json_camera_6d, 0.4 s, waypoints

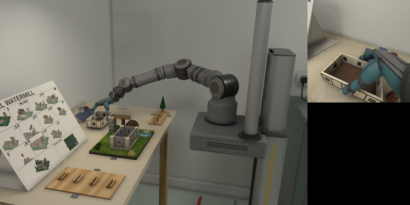R -278 72 1512, -15 94 -32, -97 -8 22, 79, tips 13 -10 103, 18 82 106, 4 81 105. Base. Camera 566, 1 -95 -30
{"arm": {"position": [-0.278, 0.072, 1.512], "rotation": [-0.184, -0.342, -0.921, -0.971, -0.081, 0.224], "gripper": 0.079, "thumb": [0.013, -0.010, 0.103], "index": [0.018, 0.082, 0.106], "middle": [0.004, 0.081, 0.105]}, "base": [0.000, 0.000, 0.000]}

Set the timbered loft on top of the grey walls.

{"arm": {"position": [-0.264, 0.006, 1.470], "rotation": [-0.191, -0.336, -0.922, -0.971, -0.071, 0.227], "gripper": 0.066, "thumb": [0.013, 0.004, 0.106], "index": [0.018, 0.075, 0.107], "middle": [0.004, 0.070, 0.105]}, "base": [0.000, 0.000, 0.000]}
